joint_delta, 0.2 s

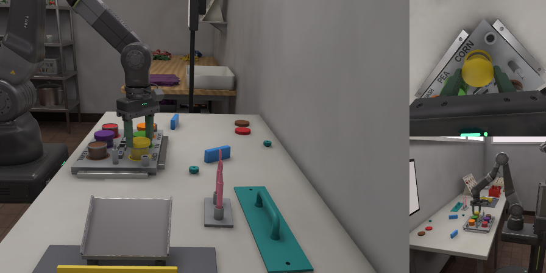R joints -1 26 108 0 47 44, 430 -59 935, 0 0 -100, -69 -73 0, 58. Torso joints 453. Base. Camera 558 -970 1268, 6 94 -33, 100 -5 4

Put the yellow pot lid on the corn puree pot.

R500510504500486500497
